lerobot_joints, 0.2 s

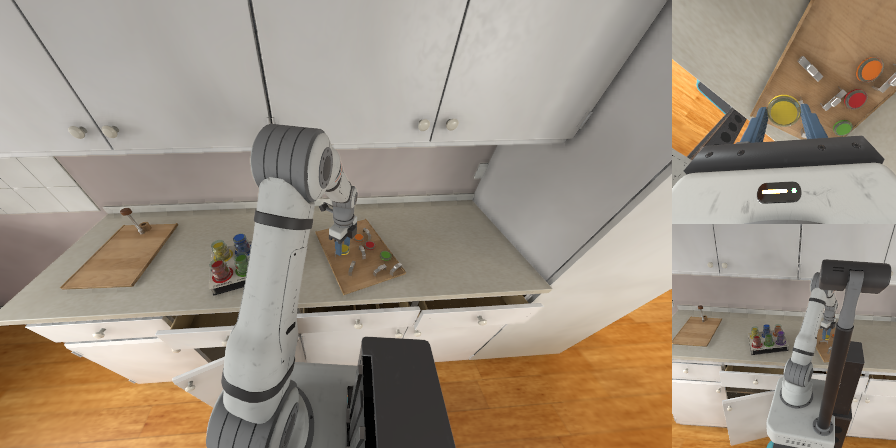R joints 104 31 105 0 44 -73, -67 -504 135, 0 0 -100, -50 -86 0, 47. Torso joints 587. Base. Head -87 41. Camera -72 66 742, 4 -75 -66, -100 -5 0
{"j1.pos": 104.0, "j2.pos": 30.5, "j3.pos": 105.3, "j4.pos": -0.5, "j5.pos": 44.3, "j6.pos": -73.4, "grip.pos": 43, "t1.pos": 587.3, "forward.pos": 0.0, "left.pos": 0.0, "turn_left.pos": 0.0, "pan.pos": -86.9, "tilt.pos": 40.9}

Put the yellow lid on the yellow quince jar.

{"j1.pos": 98.1, "j2.pos": 28.5, "j3.pos": 106.5, "j4.pos": -0.4, "j5.pos": 45.1, "j6.pos": -64.5, "grip.pos": 36, "t1.pos": 587.3, "forward.pos": 0.0, "left.pos": 0.0, "turn_left.pos": 0.0, "pan.pos": -86.9, "tilt.pos": 40.9}
